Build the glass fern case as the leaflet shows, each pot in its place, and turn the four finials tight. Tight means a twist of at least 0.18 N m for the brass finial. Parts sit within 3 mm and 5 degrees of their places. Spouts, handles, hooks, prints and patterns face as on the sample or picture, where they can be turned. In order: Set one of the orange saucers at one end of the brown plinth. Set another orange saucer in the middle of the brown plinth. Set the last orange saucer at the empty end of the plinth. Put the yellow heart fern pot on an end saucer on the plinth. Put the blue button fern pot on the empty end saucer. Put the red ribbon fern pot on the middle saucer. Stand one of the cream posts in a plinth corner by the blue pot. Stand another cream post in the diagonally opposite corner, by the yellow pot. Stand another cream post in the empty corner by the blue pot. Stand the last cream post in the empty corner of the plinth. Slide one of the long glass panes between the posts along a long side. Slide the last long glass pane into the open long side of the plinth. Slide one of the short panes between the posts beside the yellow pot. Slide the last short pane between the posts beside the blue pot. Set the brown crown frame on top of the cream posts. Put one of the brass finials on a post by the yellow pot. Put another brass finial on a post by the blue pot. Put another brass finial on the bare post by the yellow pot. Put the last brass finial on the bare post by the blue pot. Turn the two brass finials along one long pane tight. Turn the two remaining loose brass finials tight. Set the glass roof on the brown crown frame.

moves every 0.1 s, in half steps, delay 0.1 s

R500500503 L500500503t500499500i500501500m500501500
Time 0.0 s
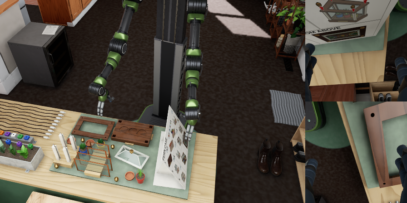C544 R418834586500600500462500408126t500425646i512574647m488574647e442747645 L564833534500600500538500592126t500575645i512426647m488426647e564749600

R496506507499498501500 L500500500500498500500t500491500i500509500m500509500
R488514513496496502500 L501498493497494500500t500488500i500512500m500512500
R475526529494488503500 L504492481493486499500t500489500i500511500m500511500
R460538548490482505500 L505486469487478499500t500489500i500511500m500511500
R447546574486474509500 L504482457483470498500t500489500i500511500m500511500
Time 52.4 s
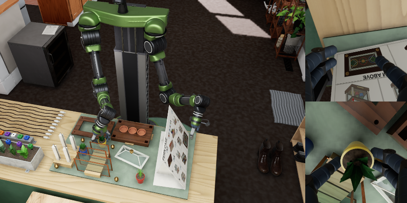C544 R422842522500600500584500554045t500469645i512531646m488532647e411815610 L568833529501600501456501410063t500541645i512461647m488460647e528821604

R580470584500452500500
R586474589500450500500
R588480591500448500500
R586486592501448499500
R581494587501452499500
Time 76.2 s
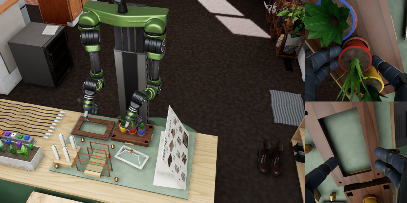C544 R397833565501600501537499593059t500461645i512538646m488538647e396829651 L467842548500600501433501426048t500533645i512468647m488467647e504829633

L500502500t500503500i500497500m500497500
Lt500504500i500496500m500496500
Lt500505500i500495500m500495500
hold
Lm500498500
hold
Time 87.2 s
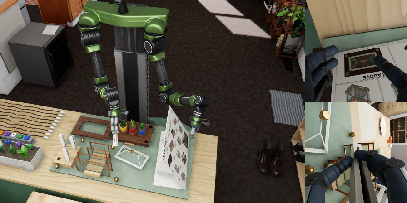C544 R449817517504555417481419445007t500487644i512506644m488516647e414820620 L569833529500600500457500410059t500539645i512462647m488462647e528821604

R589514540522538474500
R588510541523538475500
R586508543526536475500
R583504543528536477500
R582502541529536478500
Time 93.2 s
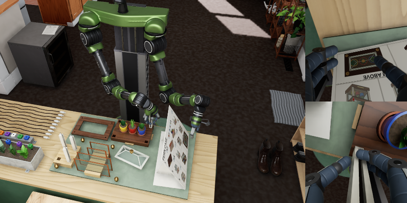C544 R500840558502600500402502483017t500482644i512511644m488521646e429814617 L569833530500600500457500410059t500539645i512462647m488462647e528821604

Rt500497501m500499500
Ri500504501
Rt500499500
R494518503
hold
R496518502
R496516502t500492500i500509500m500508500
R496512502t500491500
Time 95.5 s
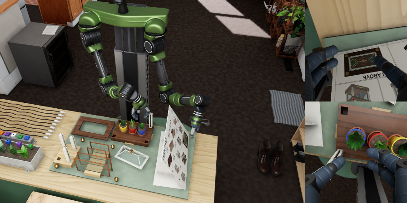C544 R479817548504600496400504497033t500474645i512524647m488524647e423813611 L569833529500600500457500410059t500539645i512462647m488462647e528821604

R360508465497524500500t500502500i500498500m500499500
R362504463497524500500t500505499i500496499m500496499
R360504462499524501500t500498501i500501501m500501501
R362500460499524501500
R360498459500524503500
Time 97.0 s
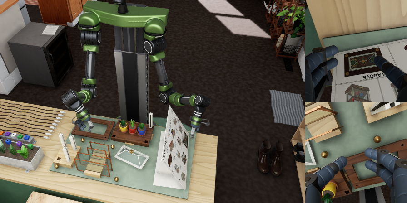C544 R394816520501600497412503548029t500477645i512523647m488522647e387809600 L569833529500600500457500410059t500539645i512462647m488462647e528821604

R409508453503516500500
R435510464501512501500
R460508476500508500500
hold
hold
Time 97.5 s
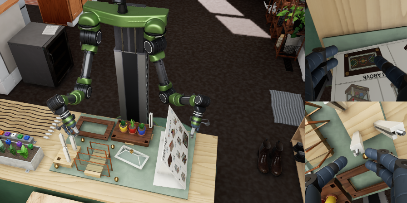C544 R379817512501600499417501556029t500477645i512523647m488522647e381805595 L569833529500600500457500410059t500539645i512462647m488462647e528821604

hold
R499502501
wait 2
R499508501
R499516501
R500532500
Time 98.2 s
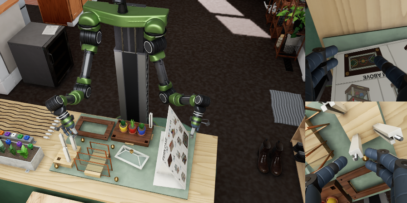C544 R378818511501600499418501557029t500477645i512523647m488522647e381805595 L569833529500600500457500410059t500539645i512462647m488462647e528821604

R500546500
R499562501
R499574501
R499578501
R500576503
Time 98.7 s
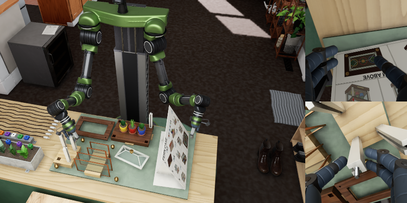C544 R378828510501600499418501557029t500477645i512523647m488522647e381807598 L569833529500600500457500410059t500539645i512462647m488462647e528821604

R500566503
R500554503
R499538501
R499522501
hold
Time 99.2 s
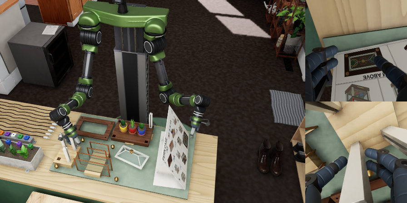C544 R378839510501600499418501557029t500477645i512523647m488522647e382810601 L569833529500600500457500410059t500539645i512462647m488462647e528821604

R499508504
hold
Rt500508500i500492500m500491500
Rt500511500i500488500m500488500
Rt500501500i500498500m500498500
Rt500504498i500496498m500496498
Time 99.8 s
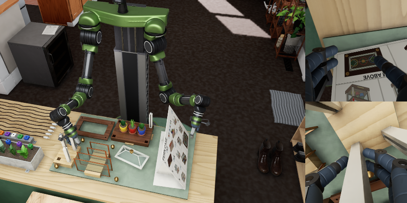C544 R378840510501600499418501557015t500484645i512517647m488515647e382810602 L569833529500600500457500410059t500539645i512462647m488462647e528821604

Rt500507496i500493497m500495497
Rt500511496i500491497m500492497
Rt500508497
Rt500508497i500490497
R497504503t500508497
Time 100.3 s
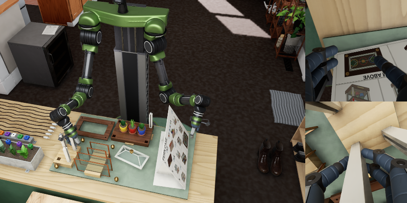C544 R378840510501600499418502557010t500486644i512516646m488509644e382810602 L569833529500600500457500410059t500539645i512462647m488462647e528821604

R497498503i500489496m500499500
R497486503
R499470504
R502454504t500505499i500492498m500501501
R504444504
R516444509t500506498i500491497
R535454519t500507497i500490496m500499499
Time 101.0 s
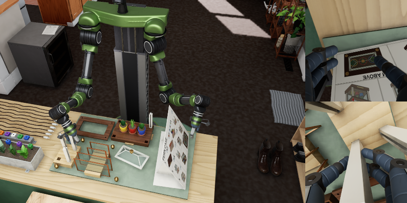C544 R378834510501600499418502557011t500486644i512516647m488510645e382809600 L569833529500600500457500410059t500539645i512462647m488462647e528821604

R559470534t500508497i500489496m500497499
R586486545499500501500
R606498556m500498499
R622504563t500506498i500490496m500501500
R629506567
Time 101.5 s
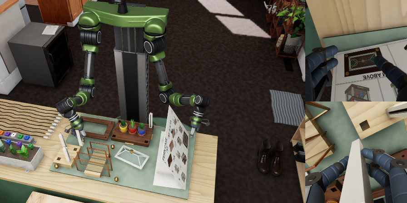C544 R391828516500600498417501556010t500486644i512516647m488509645e388813604 L569833529500600500457500410059t500539645i512462647m488462647e528821604

R632506567
R632508567
R632510567501500499500
R627510564
R616512560
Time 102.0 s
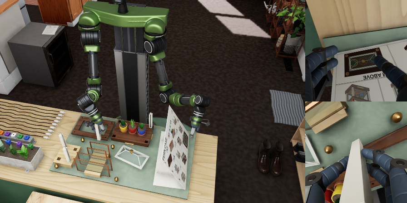C544 R421829531500600499418501557010t500486644i512516647m488510645e400820616 L569833529500600500457500410059t500539645i512462647m488462647e528821604

R594512549501500499500
R569512537
R543508524
hold
hold
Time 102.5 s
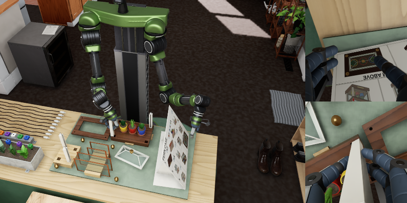C544 R436831538500600499418501557010t500486644i512516647m488510645e404821621 L569833529500600500457500410059t500539645i512462647m488462647e528821604

hold
R500502503
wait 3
R499502501
R499504501500502497500
R499506501
R499506501499504499500
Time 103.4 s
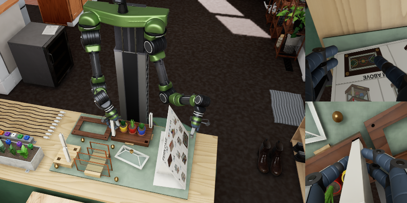C544 R438831539501600499418501557010t500486644i512516647m488510645e405822621 L569833529500600500457500410059t500539645i512462647m488462647e528821604

R499506501
R499508501
R499512501
R499516501
R499522501
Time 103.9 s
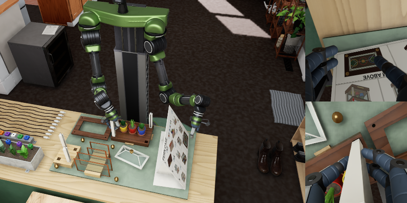C544 R438833539501600499419502558010t500486644i512516647m488510645e404822622 L569833529500600500457500410059t500539645i512462647m488462647e528821604

R499528501
R497536503i500489496
R497540503t500507498i500488496m500499500
R497544503t500508497i500487495m500498499
R497544503m500497499
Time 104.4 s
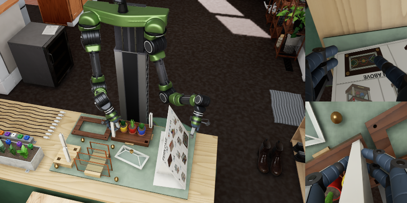C544 R438836539501600498419502558010t500486644i512516647m488510645e404823624 L569833530500600500457500410059t500539645i512462647m488462647e528821604

R497538503
R497532503t500508497
hold
hold
Rt500509497i500489497m500496499
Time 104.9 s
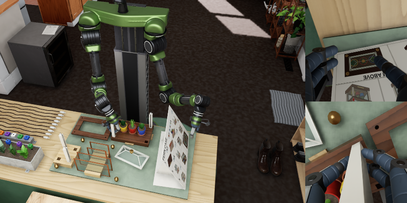C544 R438840538501600498419502558009t500487644i512516646m488509645e404823625 L569833530500600500457500410059t500539645i512462647m488462647e528821604

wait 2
Rt500504498i500494498m500498499
Rt500499500i500499500m500500499
Rt500498500i500501500m500502500
Rt500497500i500502500m500503500
Rt500496500i500503499m500504500
Rt500493500i500507499m500511501
Rt500493501m500514502
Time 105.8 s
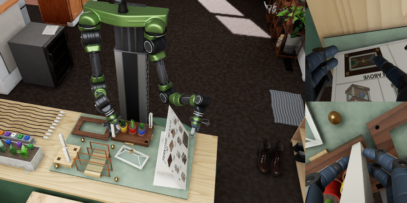C544 R438840538502600498419503558019t500481644i512521646m488514645e404823625 L569833530500600500457500410059t500539645i512462647m488462647e528821604

Ri500503500m500513502
Rt500497501m500505501
R499518504503500500500
R499516504t500490500i500508500m500507500
R499512504
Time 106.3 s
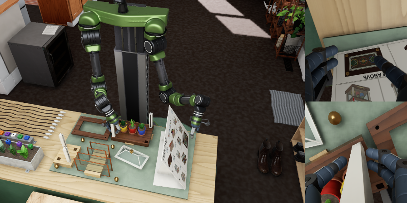C544 R438840538502600498419503558034t500474645i512525646m488525647e404823625 L569833530500600500457500410059t500539645i512462647m488462647e528821604

R497502506
R497490503t500497500m500503500
R497470503
R497450503
R499432504
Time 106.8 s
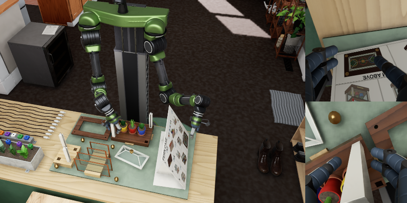C544 R438837538502600499419502558048t500467645i512532646m488532647e404823624 L569833529500600500457500410059t500539645i512462647m488462647e528821604

R500422503
R500420503
R499426501
R499438501
R499454501
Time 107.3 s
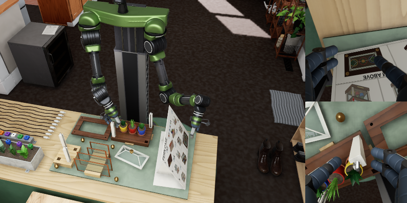C544 R438822539502600499419502558048t500467645i512532646m488532647e405820618 L569833529500600500457500410059t500539645i512462647m488462647e528821604

R497472503
R497486503
hold
hold
hold
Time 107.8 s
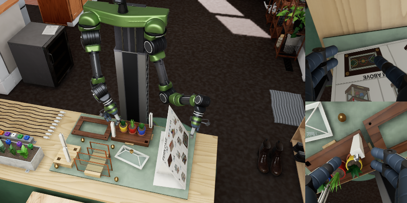C544 R438817539502600499419502558048t500467645i512532646m488532647e406818614 L569833529500600500457500410059t500539645i512462647m488462647e528821604

R499500501
R499492501e501488493 L499492501e503488494
R500478503e501472493 L499476501e503474494
R499458504e503456491 L499456501e504456493
R499442504e502444489 L499440504e505446491
R497436503e502438486 L499434504e507440490
R499440501e502438489 L499440504e505440491
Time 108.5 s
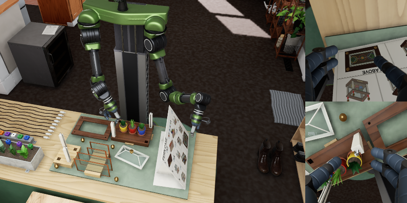C544 R438810539502600499419502558048t500467645i512532646m488532647e407811613 L569826529500600500457500410059t500539645i512462647m488462647e529813604

R499444501e503440491 L499444501e504440493
R499446501e501440493 L499446501e503442494
R499446501e501440493 L499446501e503442494
R497452503e501442496 L499450501e501442496
R497464503e499450501 L497462503e500448500
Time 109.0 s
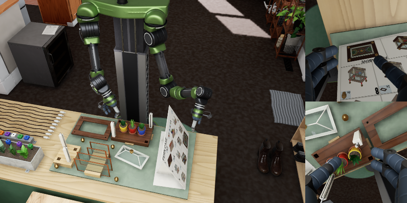C544 R438799539502600499419502558048t500467645i512532646m488532647e407801613 L569815529500600500457500410059t500539645i512462647m488462647e529804603

hold
hold
hold
L499500501
hold
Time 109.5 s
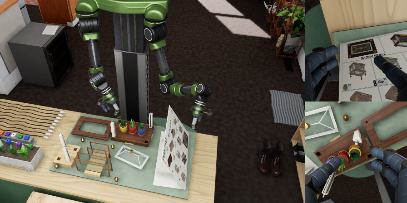C544 R438795539502600499419502558048t500467645i512532646m488532647e406796614 L568811530500600500457500410059t500539645i512462647m488462647e528798604

hold
R490502496500502500500t500502500i500498500m500498500
R478506488500506500500t500505500i500490500m500495500
R458512472497514500500
R441518458497520500500t500505500i500495500m500495500
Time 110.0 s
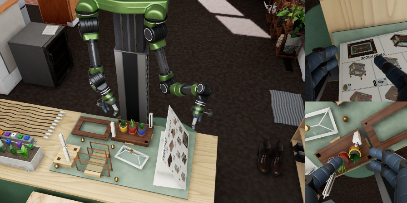C544 R436795537502600499420502560041t500470645i512527646m488529647e406796614 L569811529500600500457500410059t500539645i512462647m488462647e528798604

R422524443497528500500t500505500i500497500m500495500
R409528431497532500500t500502500i500501500m500499500
R399532424497534500500t500503499i500497499m500498499
R396532421497536500500t500502500i500499500m500498500
R396532421497536500500t500504499i500497499m500497499
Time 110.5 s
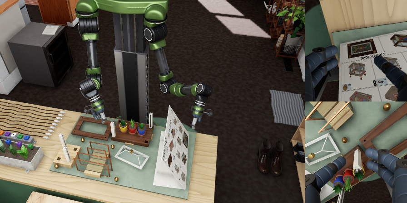C544 R418801523501600498435503576031t500476645i512522646m488524646e399794610 L568811529500600500457500410059t500539645i512462647m488462647e528798604

R396532421499534501500t500507498i500495499m500494499
R396530421499534501500t500499501i500501501m500501501
R396530421499534501500t500502500i500499500m500498500
R397530420499534501500t500497501i500502501m500502501
R397530420499532501500
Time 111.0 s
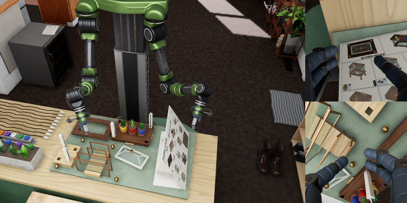C544 R399806508501600498453502588025t500479645i512521646m488521646e394790604 L569811529500600500457500410059t500539645i512462647m488462647e528798604

R397534420500532500500t500498501
R397534423500532500500
R405536432500530500500i500501500
R415536445500528500500
R435530461500522500500
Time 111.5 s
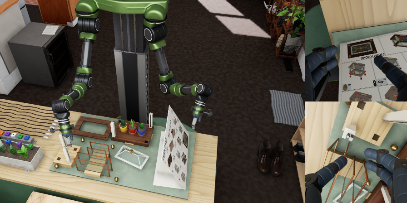C544 R379813492500600499474501596029t500476646i512522646m488522647e387782593 L568811529500600500457500410059t500539645i512462647m488462647e528798604

R454524476500516500500
R473514488
hold
hold
hold
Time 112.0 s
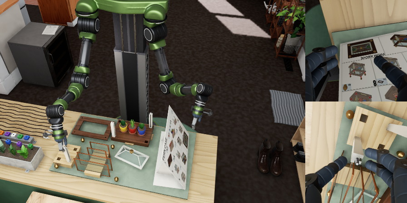C544 R371817487500600499482501598029t500476646i512522646m488522647e383777589 L569811529500600500457500410059t500539645i512462647m488462647e528798604

hold
R499508501
R499516501
R499532501499502501500
R497546503
R499562504
R499574504
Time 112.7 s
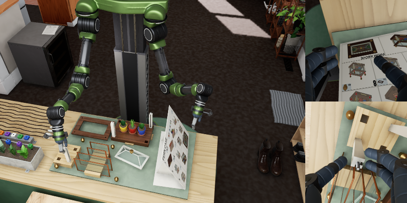C544 R371821487500600499483501599029t500476646i512522646m488522647e384778590 L568811529500600500457500410059t500539645i512462647m488462647e528798604

R500580503
R499578501
R499566501
R497552503
R499536504
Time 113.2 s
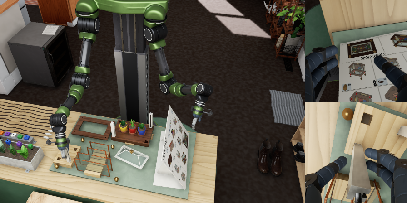C544 R371837487500600499483501599029t500476646i512522646m488522647e384778590 L568811529500600500457500410059t500539645i512462647m488462647e528798604

R499524504
hold
hold
hold
Rt500505500i500496500m500496500
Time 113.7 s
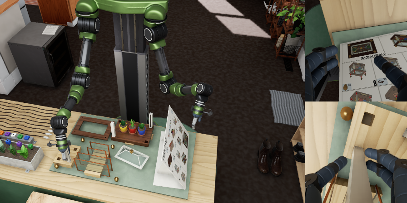C544 R371840487499600498483502599029t500477646i512522646m488522647e384778590 L569811530500600500457500410059t500539645i512462647m488462647e528798604

Rt500512500i500488500m500488500
Rt500506500i500494500m500494500 L499500501
Rt500504498i500497499m500496499
Rt500505497i500498498m500495497
Rt500509495i500494497m500492496
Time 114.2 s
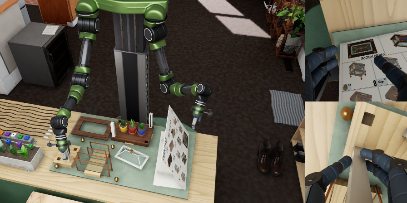C544 R371840487500600498483502599014t500485645i512515646m488517647e384778590 L569811530500600500457500410059t500539645i512462647m488462647e528798604

Ri500495498m500492497
R497500503t500508497i500495499m500490497
R499492504
R499478504
R500460503t500506498i500500501m500491497
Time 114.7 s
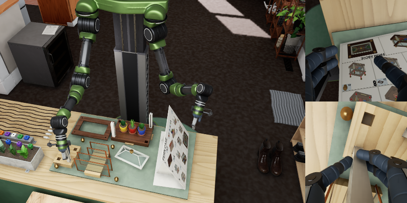C544 R371839487500600498483501599009t500487644i512509644m488517647e384779591 L569811529500600500457500410059t500539645i512462647m488462647e528798604

R502446504t500503500i500503501m500494498
R506436505499498499500t500501500i500504501
R517432514497492500500t500503499i500503500
R535430522496484502500t500505498i500501500m500493498
R555428535494474503500t500506498i500498500m500492498
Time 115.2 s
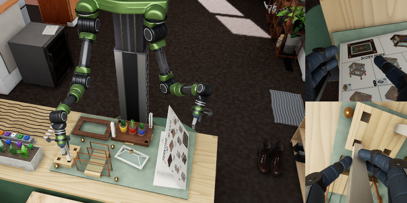C544 R373828488500600497481503598011t500486645i512512645m488517647e384780592 L569811529500600500457500410059t500539645i512462647m488462647e528798604

R575424546494466503500t500507497i500497499m500491497
R592420554493458504500t500508497i500497499m500490496
R604420559493454504500t500508497i500497499m500489496
R612426559493452504500t500509497
R619434557492450503500
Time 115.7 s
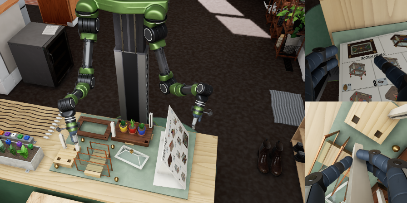C544 R390812497498600492457506590009t500487644i512508644m488517647e390786599 L569811529500600500457500410059t500539645i512462647m488462647e528798604

R625450554493448502500i500499500m500488496
R630468551496448502500
R633490548497450500500
R637510547499450501500
R636528545500452500500t500506498i500501500m500489496
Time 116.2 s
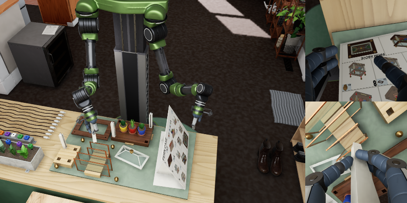C544 R418805508500599487426508566007t500488644i512508644m488517647e400791604 L569811529500600500457500410059t500539645i512462647m488462647e528798604

R636538542500452500500t500502499i500503501m500491497
R636548540503452500500i500504501m500492497
R634552538504452501500
R636554537504452501500t500503499
R634554535504452501500t500505498i500499500
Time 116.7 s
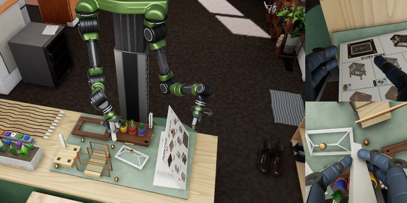C544 R446813515502599489408506538011t500486645i512511645m488516647e408791607 L569811529500600500457500410059t500539645i512462647m488462647e528798604

R635554534507450501500t500504499i500500501m500493498
R634552533507450501500i500499500m500492497
R635552531509450503500t500506498m500491497
R634552530509452503500t500507498i500498499m500490497
R627548529509456503500t500508497i500497499m500489496
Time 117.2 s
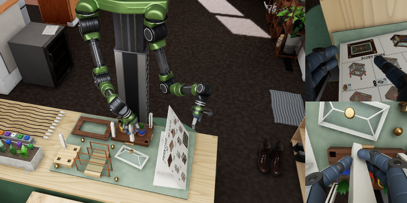C544 R471823521503600495400503508010t500486645i512510645m488517647e417788604 L569811529500600500457500410059t500539645i512462647m488462647e528798604

R611542525507460501500t500509497i500496499m500488496
R586532520506468500500
R558522514503478500500m500487495
R531512510503488500500m500486495
Rt500506498i500501500m500487496
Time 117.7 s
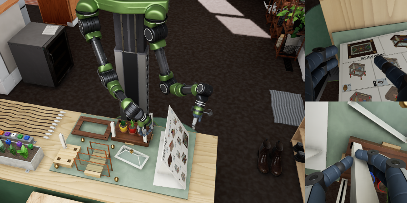C544 R491830525502600500401502484007t500488645i512507644m488517647e429778598 L569811529500600500457500410059t500539645i512462647m488462647e528798604

Rt500503499i500503501m500490497
R500500503t500502499i500504501m500491497
Rm500492497
hold
hold
